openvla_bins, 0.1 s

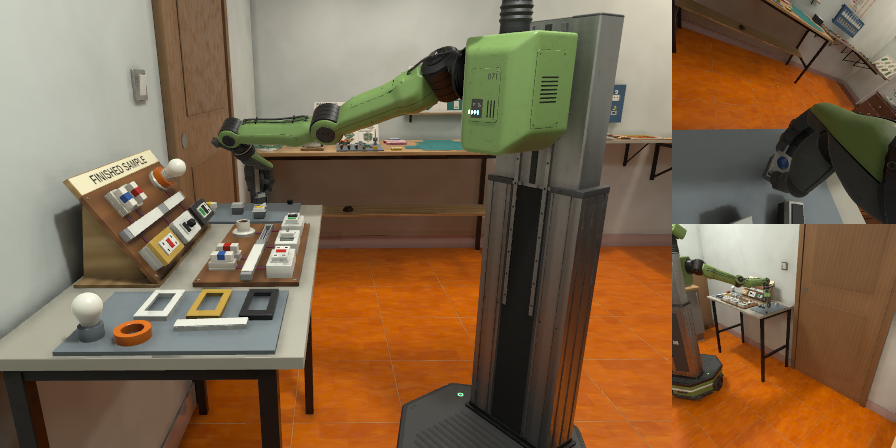R -245 -101 1534, 0 96 28, 63 -21 75, 27, tips 15 28 123, 24 69 125, 6 70 125, -10 40 62. Base. Camera 1200, -1 -96 -28

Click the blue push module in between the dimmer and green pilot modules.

127 114 127 131 118 125 31 128 128 128 128 128 128 128 128 128 128 128 127 128 128 128
